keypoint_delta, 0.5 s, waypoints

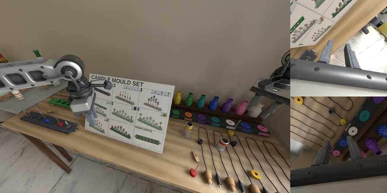R 458 286 303, 0 100 0, -48 0 88, 40. L -205 306 277, 0 100 1, 25 1 -97, 28. Base. Camera 1246, 0 58 82, 100 0 0

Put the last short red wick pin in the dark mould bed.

R500500500 L676501439503500493500502502 B500500500
